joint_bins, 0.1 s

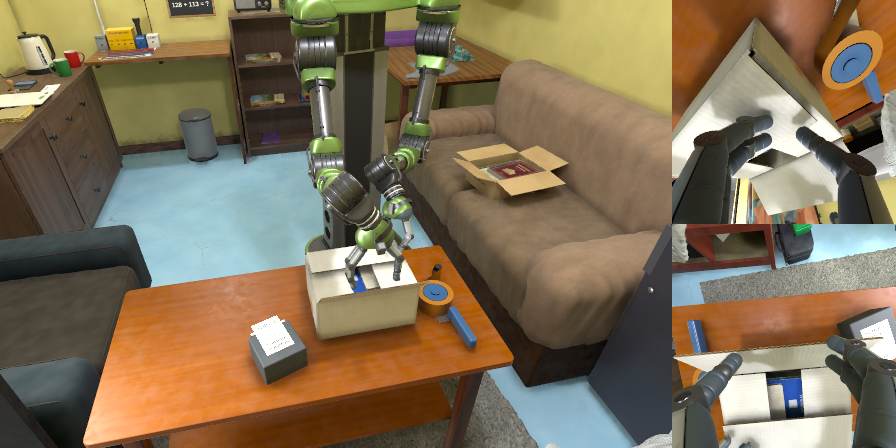R joints 16 38 78 40 -103 95, 705 -333 263, 21 -8 -97, -21 -98 3, 92, tips 0 -55 145, 12 54 146, -12 53 147. L joints -50 16 92 -47 -76 -92, 529 -175 179, 37 -29 -88, 83 53 18, 25, tips 0 22 145, 12 -20 146, -12 -20 146. Torso joints 460. Base. Camera 1362 -711 956, -75 32 -58, 40 92 -2

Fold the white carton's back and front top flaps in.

128 139 98 128 138 119 142 128 131 128 128 125 128 128 125 128 128 128 128 128 128 128 49 128 128 128 128 128 128 128 128 128 128 128 128 128
